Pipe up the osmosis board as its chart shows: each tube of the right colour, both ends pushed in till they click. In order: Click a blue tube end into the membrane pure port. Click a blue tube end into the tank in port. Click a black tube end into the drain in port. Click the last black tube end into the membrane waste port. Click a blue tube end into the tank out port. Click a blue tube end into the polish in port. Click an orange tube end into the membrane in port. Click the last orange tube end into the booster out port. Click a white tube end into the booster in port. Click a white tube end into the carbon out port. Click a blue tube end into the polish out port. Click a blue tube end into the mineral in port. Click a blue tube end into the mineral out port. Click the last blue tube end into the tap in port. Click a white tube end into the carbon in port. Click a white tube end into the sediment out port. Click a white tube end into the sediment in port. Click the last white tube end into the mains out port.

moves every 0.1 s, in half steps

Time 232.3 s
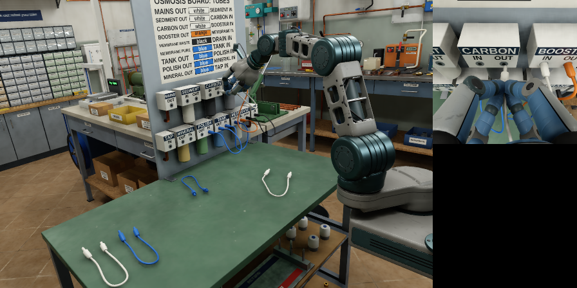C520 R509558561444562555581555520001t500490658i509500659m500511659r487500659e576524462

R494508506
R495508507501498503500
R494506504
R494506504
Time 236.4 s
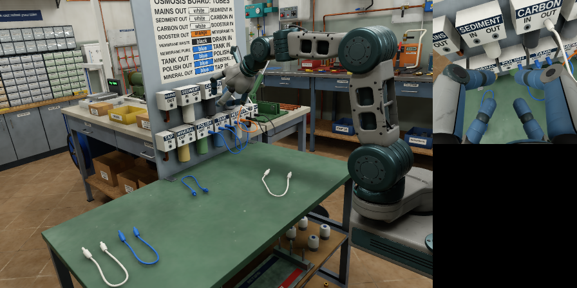C520 R500560523449563559575566495044t500468657i532500658m500532657r468500658e582519431

R450590444486512491500
R452594451487510489500e453522502
R454598458490510488500
R457602461492510487500
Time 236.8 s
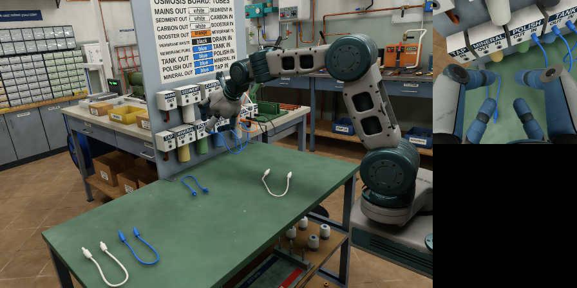C520 R490580512459572556579559482044t500468657i532500658m500532657r468500658e573523432

R457604467495508483500
R459606472497508484500
R463604474497508484500
R468600478499504485500
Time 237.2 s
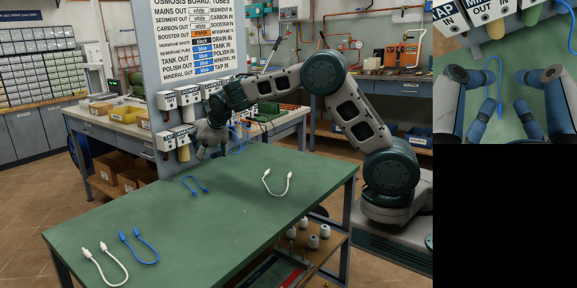C520 R481602506471577556584549475044t500468657i532500658m500532657r468500658e558531434

R476588485498500487500
R486570493498498489500
R492538497
hold
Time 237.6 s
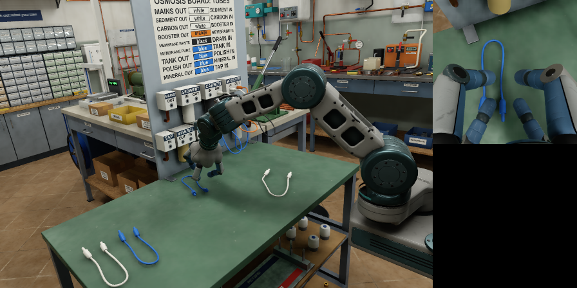C520 R478617503477580555587542475044t500468657i532500658m500532657r468500658e549537436

hold
hold
R493508512t500505500i495500500m500496500r505500500
R485518524500498500500
